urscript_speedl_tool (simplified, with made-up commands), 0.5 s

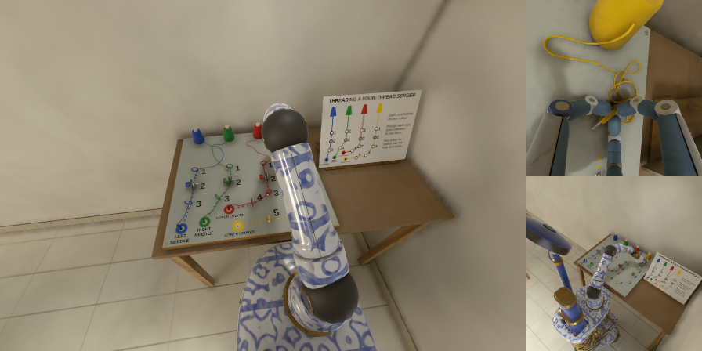R 152 639 690, 38 82 42, 92 -28 -29, 11, tips 0 -14 132, 11 6 132, -12 7 132. Base. Head -6 51. Camera 1426, 0 78 62, 100 0 0

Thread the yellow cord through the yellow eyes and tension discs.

speedl(in_tool([0.000, 0.000, 0.000, 0.00, 0.00, 0.00]), a=5)
rq_move(244)
set_thumb([0.000, 0.002, -0.001])
set_index([-0.002, -0.001, 0.000])
set_middle([0.000, 0.000, 0.000])
set_base([0.000, 0.000, 0.000])
set_head([0.00, 0.00])
